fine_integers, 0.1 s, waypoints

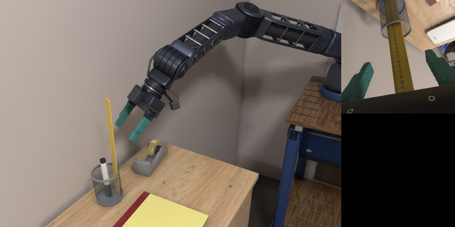R 606 908 1030, 30 63 -72, -91 42 -1, 85. Camera 98 1425 1451, 50 -73 -47, -84 -55 -4
60637,90752,102964,-13150,20553,5244,8480

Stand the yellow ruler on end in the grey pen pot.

58732,86669,108248,-13185,20586,5209,8480
